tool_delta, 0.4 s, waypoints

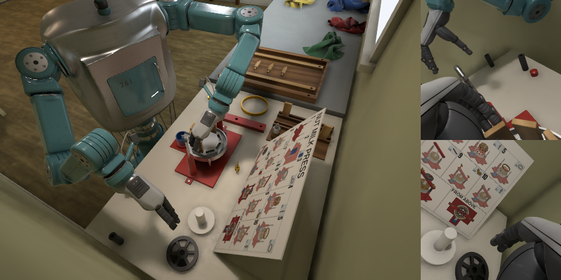R -168 548 220, 0 100 0, 79 0 -61, 96, tips 15 -12 123, 21 105 125, 4 106 125. L -76 575 457, -22 97 12, 49 0 87, 19, tips 15 -29 124, 21 -64 126, 4 -64 126. Base. Camera 1482, -5 78 63, 100 6 0

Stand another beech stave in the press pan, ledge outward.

R500500500500500500499t500500500i500501499m500500500 L421593423500475499499t500500500i500500500m500500500 B500500500
